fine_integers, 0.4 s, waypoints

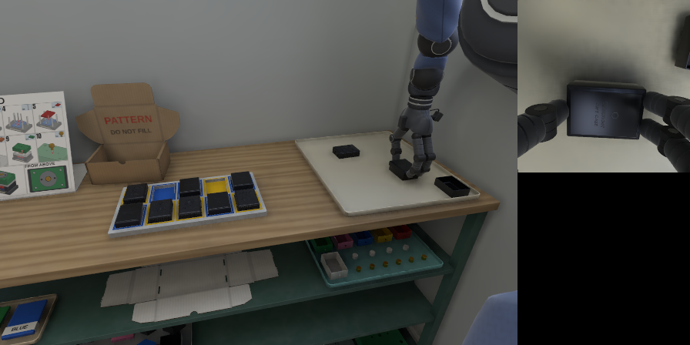R -288 -791 42, 0 0 -100, 3 100 0, 72, tips 0 -46 176, 15 48 178, -15 48 178. Base. Camera 337 -80 498, -20 -85 -49, -97 24 -2
-28838,-79102,4240,399,31379,9,7171,0,-4626,17626,1517,4798,17771,-1517,4794,17778,0,0,0

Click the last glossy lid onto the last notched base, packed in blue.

-28760,-79024,2625,398,31380,25,5708,0,-1896,17039,1517,2628,17470,-1517,2618,17480,5,8,-2
